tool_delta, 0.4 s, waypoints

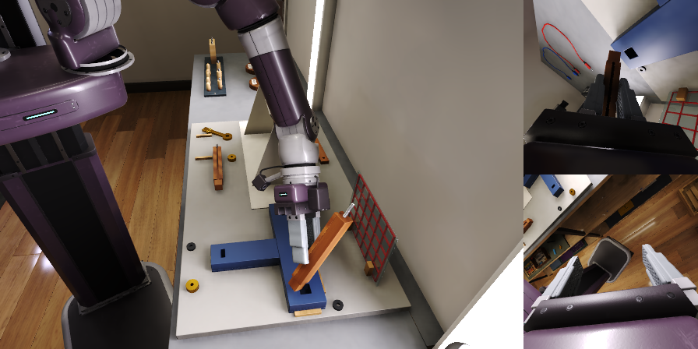R -467 283 222, 43 90 7, -27 21 -94, 94. L 80 469 342, 8 74 -67, 73 42 54, 23. Base. Camera 602, 0 64 77, 100 -1 0

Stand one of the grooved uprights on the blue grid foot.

R500500500500500500500 L503504503499502568489 B500500499
